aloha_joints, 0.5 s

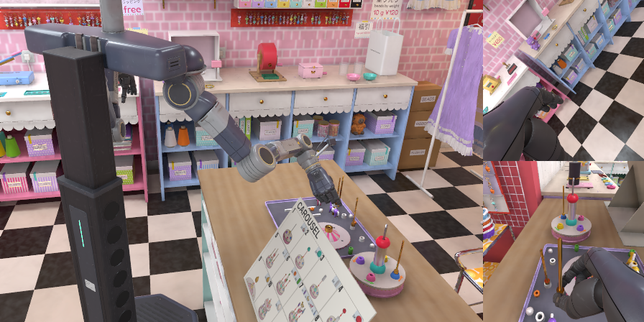R joints 65 47 -78 61 -1 -93 159, 431 -597 90, 32 -49 -81, -83 -55 0, 0, tips 15 36 124, 16 59 125, 7 44 66, -9 40 58, -21 40 53. L joints 21 27 11 122 1 -113 -9, 410 369 289, 0 0 -100, -92 -39 1, 96, tips 15 12 123, 21 -106 124, 4 -106 125, -13 -107 122, -28 -104 102. Torso joints 687. Base. Camera -823 -962 858, 76 47 -44, 53 -85 3
[0.365, 0.472, 0.196, 2.138, 0.014, -1.968, -0.154, 1.00, 0.015, 0.012, 0.123, 0.021, -0.106, 0.124, 0.004, -0.106, 0.125, -0.013, -0.107, 0.122, -0.028, -0.104, 0.102, 1.136, 0.820, -1.367, 1.059, -0.011, -1.622, 2.768, 0.00, 0.015, 0.036, 0.124, 0.016, 0.059, 0.125, 0.007, 0.044, 0.066, -0.009, 0.040, 0.058, -0.021, 0.040, 0.053, 0.687, 0.000, 0.000, 0.000]

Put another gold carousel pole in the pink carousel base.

[0.364, 0.472, 0.195, 2.136, 0.013, -1.965, -0.154, 1.00, 0.015, 0.012, 0.123, 0.021, -0.106, 0.124, 0.004, -0.106, 0.125, -0.013, -0.107, 0.122, -0.028, -0.104, 0.102, 1.555, 0.762, -1.477, 1.360, -0.079, -1.687, 2.668, 0.00, 0.016, 0.047, 0.121, 0.017, 0.049, 0.122, 0.007, 0.044, 0.063, -0.010, 0.041, 0.057, -0.021, 0.041, 0.051, 0.687, 0.000, 0.000, 0.000]
